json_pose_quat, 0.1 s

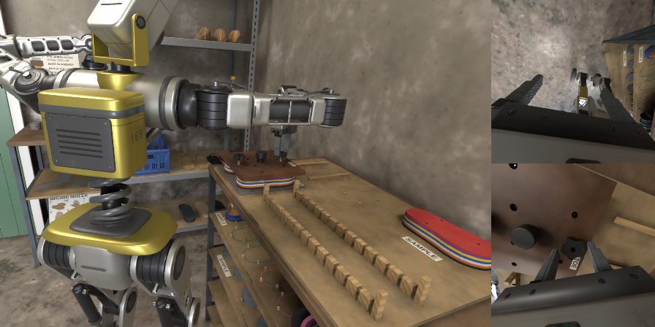R 441 -389 115, 0 -1 -100, 87 -49 1, 53. L 331 269 235, 0 0 -100, 0 -100 0, 110. Base. Camera -613 -384 439, 93 11 -35, 15 -99 7
{"right": {"position": [0.441, -0.389, 0.115], "rotation": [0.006, 0.864, 0.503, -0.001], "gripper": 0.053}, "left": {"position": [0.331, 0.269, 0.235], "rotation": [0.001, 1.000, 0.000, 0.000], "gripper": 0.110}, "base": [0.000, 0.000, 0.000]}

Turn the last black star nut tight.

{"right": {"position": [0.437, -0.388, 0.144], "rotation": [0.006, 0.864, 0.503, 0.000], "gripper": 0.065}}
